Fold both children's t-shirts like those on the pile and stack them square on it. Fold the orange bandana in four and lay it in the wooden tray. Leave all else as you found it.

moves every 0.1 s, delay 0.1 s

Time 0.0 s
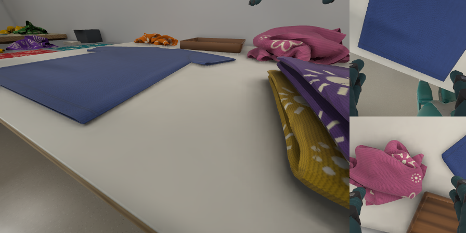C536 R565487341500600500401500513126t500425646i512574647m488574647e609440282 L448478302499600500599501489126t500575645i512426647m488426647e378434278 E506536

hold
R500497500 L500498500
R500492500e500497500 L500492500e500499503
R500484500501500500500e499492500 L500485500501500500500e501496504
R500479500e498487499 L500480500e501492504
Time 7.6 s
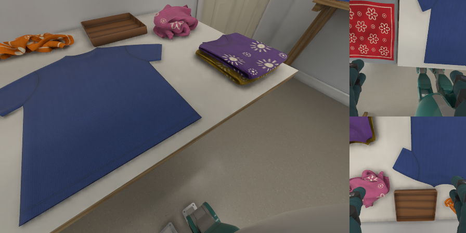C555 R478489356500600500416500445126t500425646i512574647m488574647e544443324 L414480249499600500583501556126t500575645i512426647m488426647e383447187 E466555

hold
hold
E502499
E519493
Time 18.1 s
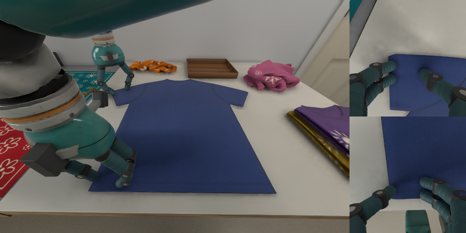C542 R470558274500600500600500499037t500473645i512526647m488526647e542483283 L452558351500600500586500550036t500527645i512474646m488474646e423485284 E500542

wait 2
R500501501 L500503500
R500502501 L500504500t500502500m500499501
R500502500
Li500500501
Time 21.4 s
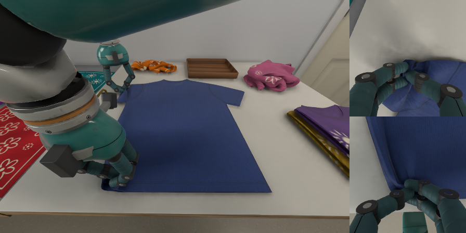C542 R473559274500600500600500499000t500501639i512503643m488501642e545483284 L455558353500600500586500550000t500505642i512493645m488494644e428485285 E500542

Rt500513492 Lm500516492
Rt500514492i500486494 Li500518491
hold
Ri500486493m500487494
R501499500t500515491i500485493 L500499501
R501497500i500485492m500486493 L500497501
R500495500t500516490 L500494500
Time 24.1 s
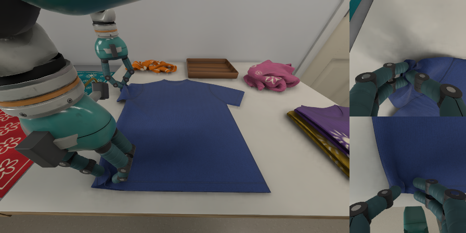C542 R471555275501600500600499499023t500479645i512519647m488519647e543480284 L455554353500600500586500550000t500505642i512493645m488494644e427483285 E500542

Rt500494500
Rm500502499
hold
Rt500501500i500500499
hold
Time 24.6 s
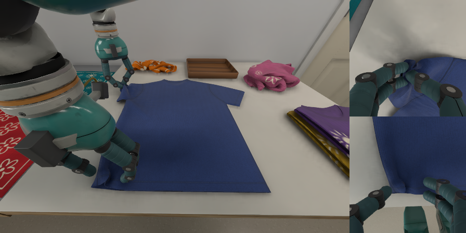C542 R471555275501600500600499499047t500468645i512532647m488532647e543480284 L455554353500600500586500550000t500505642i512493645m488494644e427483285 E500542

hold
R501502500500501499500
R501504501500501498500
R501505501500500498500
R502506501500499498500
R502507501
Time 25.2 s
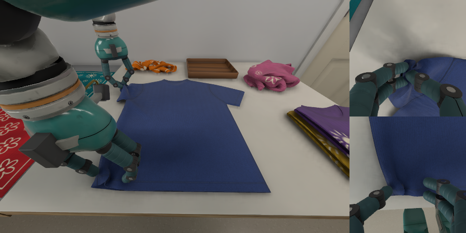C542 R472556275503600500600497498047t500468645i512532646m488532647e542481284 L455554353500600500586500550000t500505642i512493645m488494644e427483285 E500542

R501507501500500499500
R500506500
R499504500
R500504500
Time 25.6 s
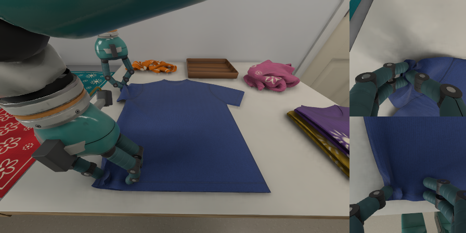C542 R472559275505600500600495499046t500469645i512532646m488532647e541482283 L455554353500600500586500550000t500505642i512493645m488494644e427483285 E500542

Rt500498501
R501503500
Rt500497501
Rt500498501
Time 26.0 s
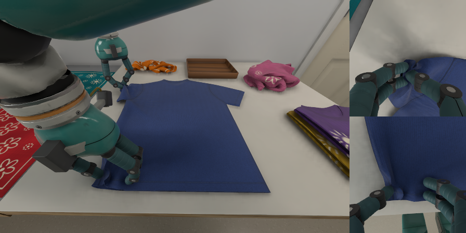C542 R472559275504600500600496499045t500469645i512532646m488532647e541482283 L455554353500600500586500550000t500505642i512493645m488494644e427483285 E500542

R502503500t500505499i500496499m500495499
Rt500511497i500491498m500490498
R503503500t500521494i500484496m500483496
R503502500t500526490i500479494m500479494
R503501500t500520493i500482496m500483495
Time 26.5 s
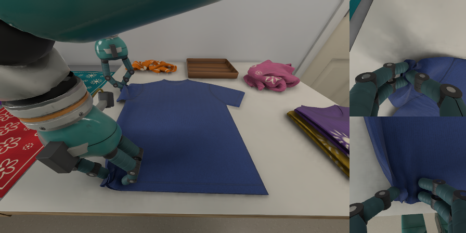C542 R473559275505600500600495499020t500483641i512521644m488520644e542482283 L455554353500600500586500550000t500505642i512493645m488494644e427483285 E500542

R502500500t500509499i500490499m500491499
R502500500t500499504i500498502m500498502
R502500500t500497504i500500502m500499502
R502501500t500494503i500502501m500502501
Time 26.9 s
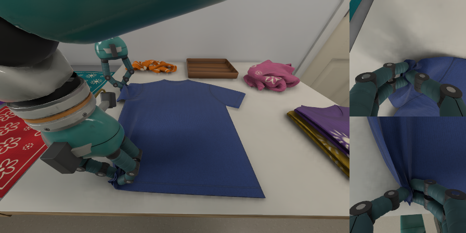C542 R474559275505600500600495499002t500492641i512511644m488512644e543482284 L455554353500600500586500550000t500505642i512493645m488494644e427483285 E500542

R502501500t500491504i500505502m500505502
R502501500t500489504i500508503m500508503
R502501500t500492504i500506503m500505503
R502502500t500492503i500504502m500504502
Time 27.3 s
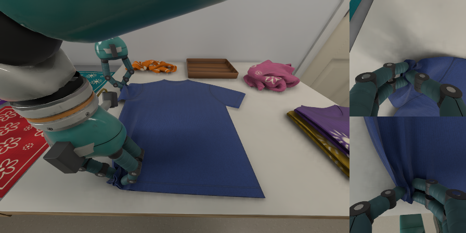C542 R475559275505600500600495499014t500486644i512516646m488516646e543482284 L455554353500600500586500550000t500505642i512493645m488494644e427483285 E500542

R502503500t500495502
R503503500t500502500i500497499m500497499
Rt500509497i500492497m500492497
R503503500t500518492i500485494m500485494
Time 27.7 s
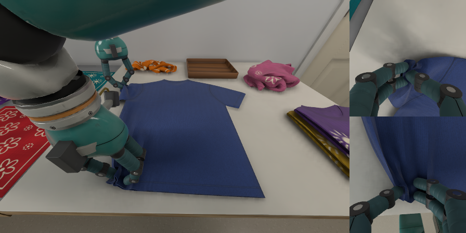C542 R475559275505600500600495499014t500485644i512516646m488516646e544482284 L455554353500600500586500550000t500505642i512493645m488494644e427483285 E500542

R503503501t500522488i500482492m500482492
R502501501t500518490i500484493m500484493
R502501500i500485494
R502501500
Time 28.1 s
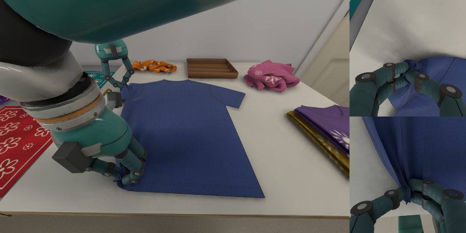C542 R476560275505600500600495499000t500493641i512509643m488509644e545482284 L455554353500600500586500550000t500505642i512493645m488494644e427483285 E500542

R502501500t500518490
R503501500m500485493
hold
Rm500484493
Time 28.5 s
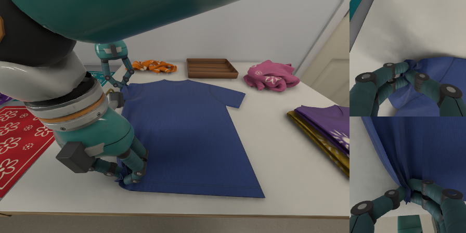C542 R477560276505600500600495499000t500493641i512509644m488509644e546482284 L455554353500600500586500550000t500505642i512493645m488494644e427483285 E500542

R501501499i500485493
hold
Rt500519490
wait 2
R501499500
R501497500
R500494500t500519489i500484493
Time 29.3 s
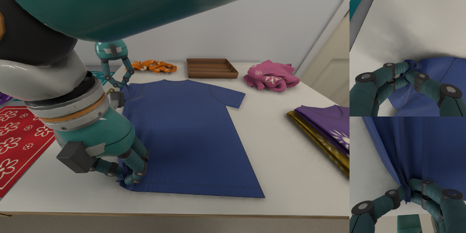C542 R478559275505600500600495499000t500493642i512509644m488509644e546482284 L455554353500600500586500550000t500505642i512493645m488494644e427483285 E500542

R500492500
R500493500m500483493
R500494500
Rm500483492
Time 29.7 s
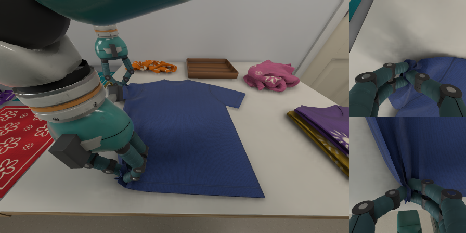C542 R478556275505600500600495499000t500493642i512508644m488509645e546480285 L455554353500600500586500550000t500505642i512493645m488494644e427483285 E500542

Rt500520489i500484492
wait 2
R500503500i500483492
R500505500
R500506500
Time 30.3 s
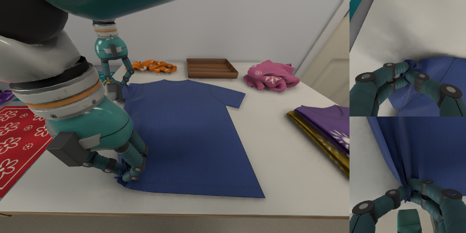C542 R478556275505600500600495499000t500493642i512509645m488509645e546481285 L455554353500600500586500550000t500505642i512493645m488494644e427483285 E500542

R499507500m500482492
R499507500
R500506500
Rm500482491
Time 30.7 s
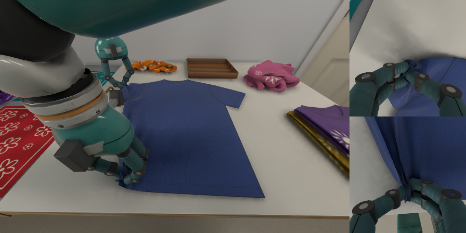C542 R477559275505600500600495499000t500493642i512508645m488509645e546482284 L455554353500600500586500550000t500505642i512493645m488494644e427483285 E500542

Rt500521488
hold
hold
R499502500t500519489i500484493m500484492
R498502500t500517491i500486494m500485493
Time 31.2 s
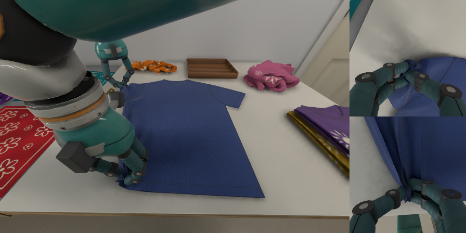C542 R477559275505600500600495499000t500493642i512508645m488509645e546482284 L455554353500600500586500550000t500505642i512493645m488494644e427483285 E500542

R498501500t500512494i500490496m500490495
R497502500t500499500i500499500m500499499
R497502500t500492502i500506501m500506501
R497501500t500489503i500508502m500508502
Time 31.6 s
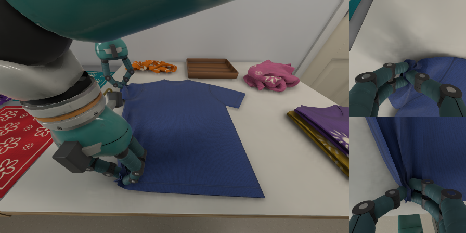C542 R476559275505600500600495499000t500492643i512509645m488509645e545482284 L455554353500600500586500550000t500505642i512493645m488494644e427483285 E500542

R497502500t500487503i500510502m500510502
R497502500t500487503i500510502m500510502
R497502500t500486502i500510501m500510501
R497503500t500486503i500510501m500510501
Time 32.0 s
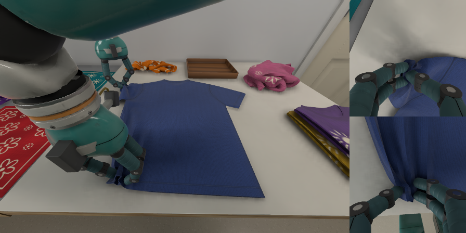C542 R475559275505600500600495499019t500483644i512518647m488518647e544482284 L455554353500600500586500550000t500505642i512493645m488494644e427483285 E500542

R497503500t500486502i500509500m500509500
R498503500t500485502i500509500m500509500
R498503500500500500500t500486502i500507500
R497503500t500486501i500503500m500503500
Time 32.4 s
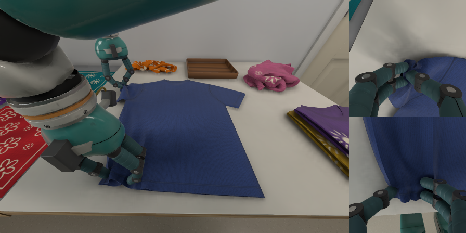C542 R474559276504600500600496499041t500472645i512529647m488529647e543482284 L455554353500600500586500550000t500505642i512493645m488494644e427483285 E500542

R497504500500500500500t500488501i500499500m500498500
R497504500t500492501m500499500
R497503500t500498501i500499500
R497503500t500502501i500501500m500501500
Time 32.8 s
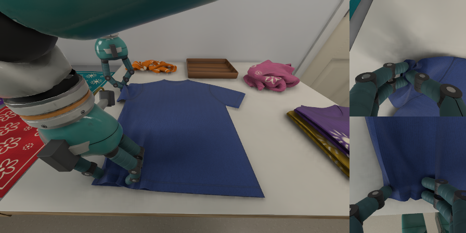C542 R473559276504600500600496499045t500467645i512529647m488529647e542482284 L455554353500600500586500550000t500505642i512493645m488494644e427483285 E500542

R497503500
R497503500t500497501i500504500m500504500
R497503500t500495500i500504500m500505500
R497503500i500503500m500503500
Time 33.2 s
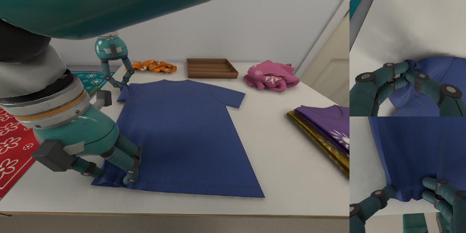C542 R471559276504600500600496499043t500471645i512531647m488531647e541482283 L455554353500600500586500550000t500505642i512493645m488494644e427483285 E500542

R497503500t500490501i500505500m500505500
R497503500500500500500i500503500
R497503500t500485501i500507500m500508500
R497503500t500488501i500505500m500506500
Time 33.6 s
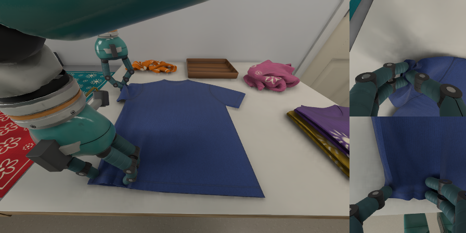C542 R470559276503600500600497499053t500466645i512536647m488536647e540483283 L455554353500600500586500550000t500505642i512493645m488494644e427483285 E500542

R497503500t500483500i500509499m500510499
R497503499t500486500i500508499
Rt500487500i500507499m500507499
Ri500502500m500502500
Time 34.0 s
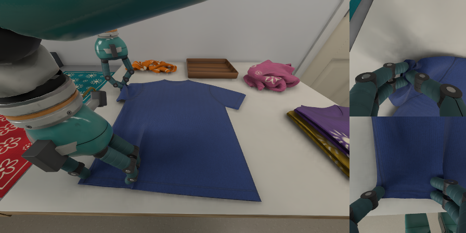C542 R469559275503600500600497499074t500453645i512544646m488544646e539483283 L455554353500600500586500550000t500505642i512493645m488494644e427483285 E500542

Rt500503501i500496501m500497501
Rt500515499i500488500m500489500
Rt500526497i500481499m500482499
R501502500t500528495i500480497m500480497
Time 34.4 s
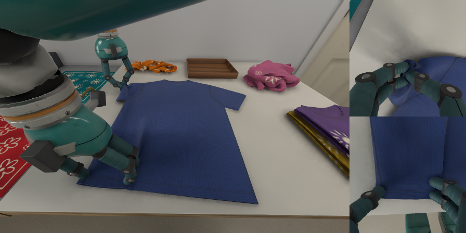C542 R469559275503600500600497499063t500459645i512538646m488539646e539483283 L455554353500600500586500550000t500505642i512493645m488494644e427483285 E500542

R500494501500499499500t500518497i500485498m500485498
R499486501500497500500t500507499m500491499
R498487500500494500500t500496502i500501501m500501501
R498493499500491500500t500491503i500506502m500505502
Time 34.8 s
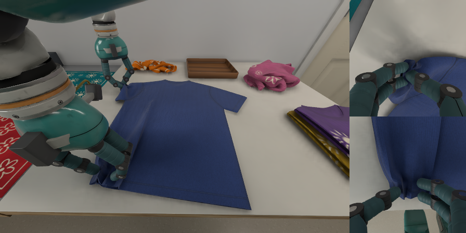C542 R469555276503600500600497502024t500481642i512521644m488522644e539481283 L455554353500600500586500550000t500505642i512493645m488494644e427483285 E500542

R498495500500489500500t500480503i500517502m500516502
R498495500500489501500t500491502i500507501m500506501
R498495500500488501500t500488501i500511501m500511501
R498496500500487500500t500496500i500504500m500504500
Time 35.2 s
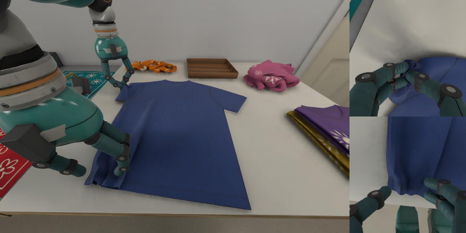C542 R468553275502600501598497518050t500466645i512533646m488532646e539479283 L455554353500600500586500550000t500505642i512493645m488494644e427483285 E500542

R497496500499486500500t500495500i500505500m500505500
R497496500499485501500t500499500i500501500m500502500
R497497501500484501500m500501500
R497498501500483501500m500499500
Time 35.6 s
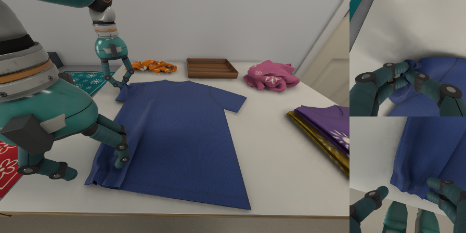C542 R466551276502600501590498543059t500462645i512537647m488537646e538477284 L455554353500600500586500550000t500505642i512493645m488494644e427483285 E500542

R497498500499482501500t500504500i500497500m500497500
R497499500499482501500t500503500i500498500
R497499501500482501500t500506500i500495500m500495500
R497500501500481500500t500501500i500498500m500498500
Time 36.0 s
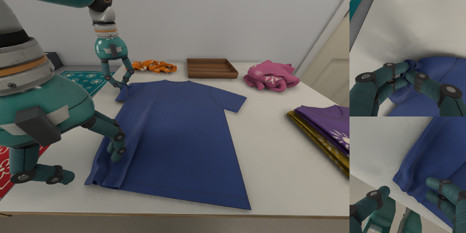C542 R465550276500600500577500563054t500464645i512535647m488535646e538476284 L455554353500600500586500550000t500505642i512493645m488494644e427483285 E500542

R497500500500481500500t500504500i500496500m500497500
R498500500500482500500t500501500i500499500m500499500
R498500501500482500500t500500501
R498500501500483500500t500501500i500499500
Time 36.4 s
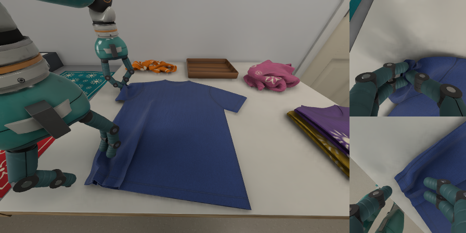C542 R464550276500600500556500583048t500467645i512532647m488533647e536475283 L455554353500600500586500550000t500505642i512493645m488494644e427483285 E500542

R498501500500484500500t500501500m500499500
R498501500500484500500
R498500501500485500500t500504499i500497499m500497499
R498500501500487500500t500501500i500499500m500499500
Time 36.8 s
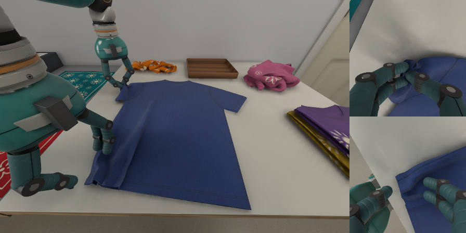C542 R463550276500600500534500594047t500468645i512532647m488532647e535475283 L455554353500600500586500550000t500505642i512493645m488494644e427483285 E500542

R498500500500488500500t500504500i500497500m500497500
R499500500500488500500t500500501i500499500
R499500501500489500500t500503500i500497500
R499500501500490500500t500501500i500499500m500500501
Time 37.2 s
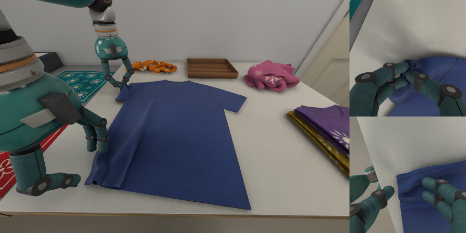C542 R462550277500600500515500599042t500470646i512529646m488529646e534474283 L455554353500600500586500550000t500505642i512493645m488494644e427483285 E500542

R499500500500491500500t500499500m500500501
R499500500500492500500t500499500
R499500500500495500500
Rm500499499
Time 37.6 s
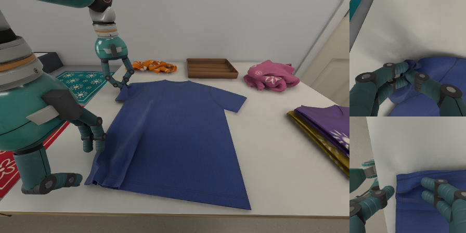C542 R462550277500600500502500600041t500471645i512528646m488529647e534474283 L455554353500600500586500550000t500505642i512493645m488494644e427483285 E500542

hold
hold
R500503501
R500505502501500500500t500501500
R501507502t500504499i500497500m500497500
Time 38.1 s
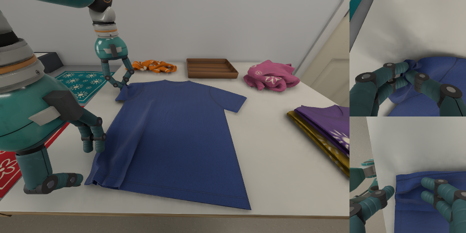C542 R462551277500600501502499600041t500471645i512528646m488528646e534474283 L455554353500600500586500550000t500505642i512493645m488494644e427483285 E500542

R501509503502500500500t500503500
R500510502502500500500t500506498i500495499m500496499
R500511501502500500500t500500501i500499500m500499500
R500511501
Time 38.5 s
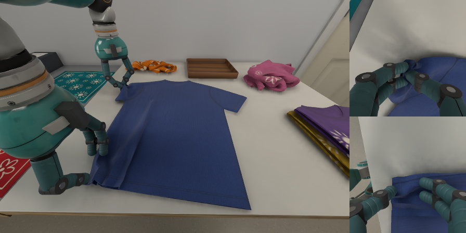C542 R462556278500600504502496600033t500475644i512525646m488525646e533476282 L455554353500600500586500550000t500505642i512493645m488494644e427483285 E500542

R500509500t500498501
R500508500
R500506500
R500504500
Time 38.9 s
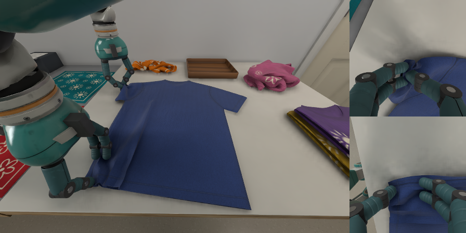C542 R462559278500600504502496600035t500474645i512525646m488526646e533478282 L455554353500600500586500550000t500505642i512493645m488494644e427483285 E500542

hold
R500503501501500500500
Rt500498501
Rt500499501
Rt500503500i500497500m500498500
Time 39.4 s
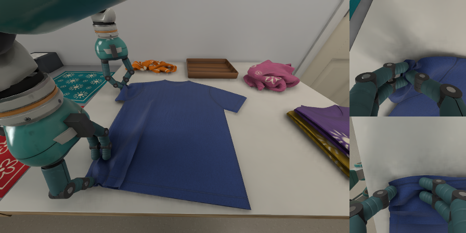C542 R462559278500600504501496600034t500474645i512525646m488526646e533478282 L455554353500600500586500550000t500505642i512493645m488494644e427483285 E500542

Rt500511497i500491498m500492498
Rt500518494i500486496m500486496
Rt500517494i500486496m500486496
Rt500508498i500493498m500492498
Rt500500502i500498501m500498501
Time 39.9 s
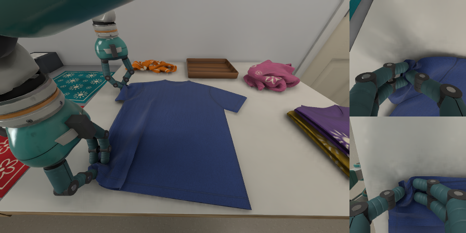C542 R462559278500600504501496600008t500489640i512514643m488514643e533478282 L455554353500600500586500550000t500505642i512493645m488494644e427483285 E500542

R500500500t500496504i500502502m500501502
Rt500495503i500502502m500502502
R500501500t500492503i500505502m500505502
Rt500489503i500508502m500508502
Rt500489503i500509502m500508502
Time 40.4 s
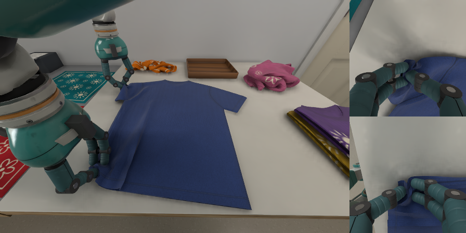C542 R462559278500600505501495600010t500487643i512514645m488514645e533478282 L455554353500600500586500550000t500505642i512493645m488494644e427483285 E500542

Rt500489503i500508502m500508502
Rt500489503i500507501m500506501
Rt500490503m500505501
Rt500493502i500502500m500502500
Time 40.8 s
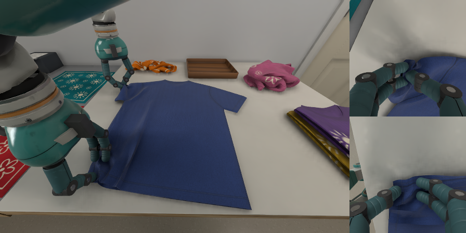C542 R462559279500600505501495600025t500480644i512523647m488522647e533478282 L455554353500600500586500550000t500505642i512493645m488494644e427483285 E500542

Rt500500501i500497500m500498500
Rt500507498i500492498m500492498
Rt500513495i500487496m500488496
Rt500514495i500487496m500488496
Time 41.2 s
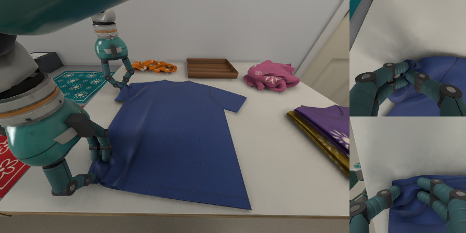C542 R462559278500600504501496600023t500481644i512521646m488521646e533478282 L455554353500600500586500550000t500505642i512493645m488494644e427483285 E500542

Rt500512496i500489497m500490497
Rt500505499i500494499m500494499
Rt500502500i500497500m500497500
Rt500500501i500498500m500499501
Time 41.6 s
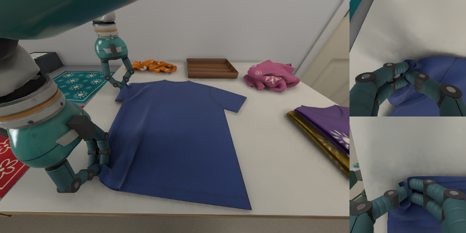C542 R462560278500600505501495600001t500492641i512510644m488510643e533478282 L455554353500600500586500550000t500505642i512493645m488494644e427483285 E500542

R500501501t500500501i500499500
hold
Rt500500501i500499501m500500501
Rt500501500i500498500m500499500
Rt500506498i500494499m500495499
Rt500509496i500492497m500493497
Rt500513494i500489496m500489496
Rt500516492i500486494m500486495
Rt500519489i500483492m500484493
Rm500484493
R500502500t500519489i500483492
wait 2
